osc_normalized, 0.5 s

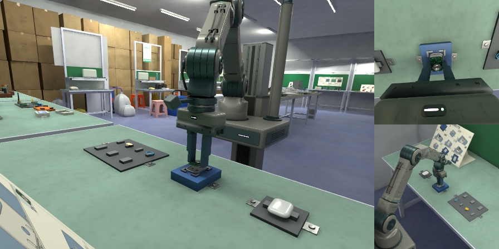R 593 238 50, 1 -1 -100, 4 -100 1, 29. Camera 954 540 240, -71 -67 -22, -69 72 3

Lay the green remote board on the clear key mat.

[0.003, 0.002, -0.024, 0.000, 0.000, -0.008, 0.51]
